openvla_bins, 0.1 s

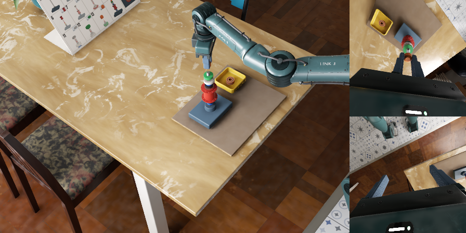R 617 -301 1723, 9 62 78, -79 52 -32, 110. L 110 -180 1809, 9 62 78, -25 77 -58, 19. Camera 1573, -9 -62 -78

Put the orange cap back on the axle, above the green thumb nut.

128 128 128 128 128 128 255 129 131 132 128 128 128 0
